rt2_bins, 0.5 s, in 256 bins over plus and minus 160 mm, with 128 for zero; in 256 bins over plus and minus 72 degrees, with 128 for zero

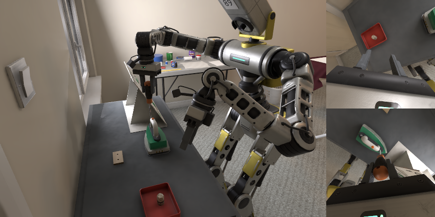R 498 -108 249, 0 0 -100, 65 -76 0, 33. L 508 240 193, 41 2 -91, -69 -65 -32, 54. Base. Camera 783 717 574, -35 -83 -43, -91 41 -4

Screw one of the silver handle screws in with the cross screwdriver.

0 125 129 128 128 128 232 254 128 128 128 128 128 128 130 128 128 128
